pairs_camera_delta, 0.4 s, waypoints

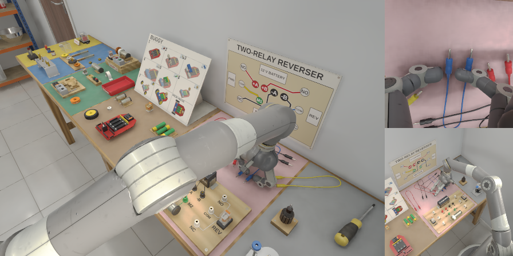R 204 168 857, -6 68 73, -67 -57 47, 18, tips 0 -21 157, 30 125 157, 0 20 160, -30 124 158. Base. Camera 1553, -3 -75 -66

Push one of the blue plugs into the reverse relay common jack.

position x=-1 y=+3 z=+3 rotation rx=+0.1 ry=-0.3 rz=+0.1 grip=-12 thumb thumb_x=+0 thumb_y=+5 thumb_z=+1 index index_x=+0 index_y=-1 index_z=+1 middle middle_x=+0 middle_y=-8 middle_z=+0 ring ring_x=+0 ring_y=+1 ring_z=-1 | base forward=+1 left=+0 turn_left=+0.0
